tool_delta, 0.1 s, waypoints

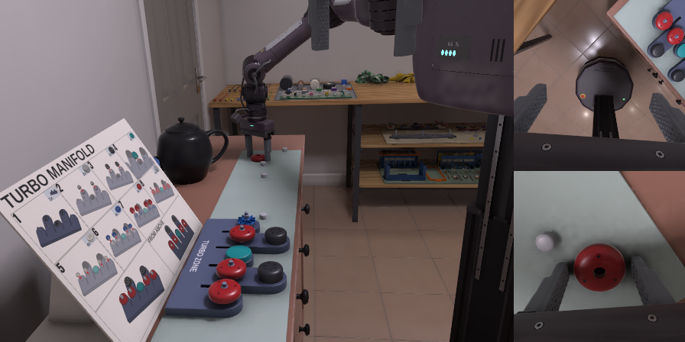R -17 456 1347, 0 100 0, -75 0 66, 66. L 107 39 480, 0 100 0, -56 0 83, 110. Camera 475, -2 35 93, 100 5 0

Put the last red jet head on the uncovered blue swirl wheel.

R499500500500500500482 L500501501
